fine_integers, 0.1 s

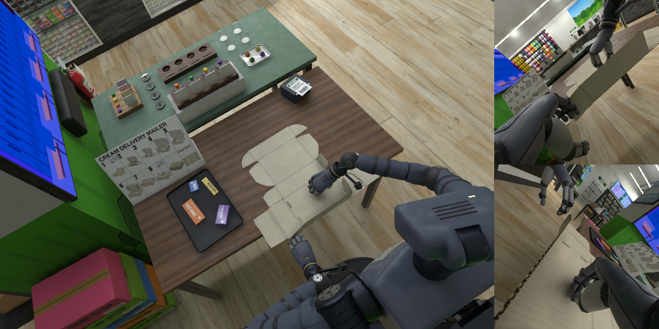R 497 -29 818, 13 18 -98, 6 98 19, 0, tips 15 42 123, 21 56 125, 4 56 126, -13 56 122, -28 58 110. L 323 168 843, 32 -6 -94, -93 17 -33, 51, tips 15 -14 124, 21 -80 125, 4 -80 126, -13 -80 122, -28 -82 109. Base. Camera 67 301 2111, 50 -9 -86, -49 -85 -19
49684,-2927,81788,1029,30066,2771,0,1546,4182,12287,2076,5556,12512,399,5566,12565,-1263,5633,12181,-2783,5843,10951,32262,16776,84322,-18639,22267,-3774,5115,1455,-1355,12428,2088,-7969,12535,356,-7970,12551,-1254,-8027,12183,-2751,-8244,10923,0,0,0

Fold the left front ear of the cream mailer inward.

49582,-2848,80107,1044,30176,2704,437,1446,3582,12487,2075,5558,12478,400,5557,12567,-1264,5625,12182,-2778,5837,10953,32579,17177,84038,-18865,22222,-3639,5217,1466,-1284,12427,2084,-7980,12536,360,-7986,12547,-1250,-8038,12185,-2745,-8268,10920,0,0,0
